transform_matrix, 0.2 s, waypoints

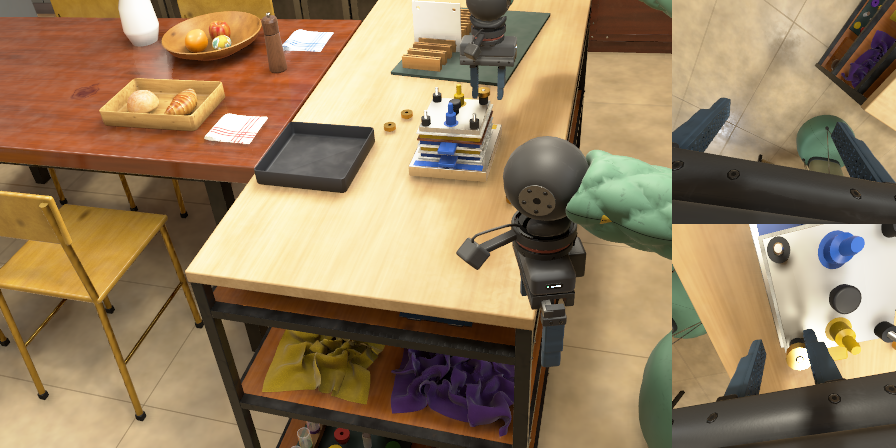R 627 -235 147, 1 0 -100, 95 -31 1, 42. L 694 559 260, 0 0 -100, 0 -100 0, 110. Base. Camera 859 1207 927, 8 -80 -60, -99 0 -13
right matrix: 0.312 0.950 0.012 0.627 0.950 -0.312 -0.001 -0.235 0.003 0.012 -1.000 0.147; gripper: 0.042
left matrix: 1.000 0.001 -0.003 0.694 0.001 -1.000 0.000 0.559 -0.003 0.000 -1.000 0.260; gripper: 0.110
base: 0.000 0.000 0.000

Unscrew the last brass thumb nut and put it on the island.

right matrix: 0.358 0.934 0.001 0.606 0.934 -0.358 0.000 -0.229 0.001 0.001 -1.000 0.147; gripper: 0.040
left matrix: 1.000 0.001 -0.001 0.692 0.001 -1.000 -0.001 0.560 -0.001 0.001 -1.000 0.261
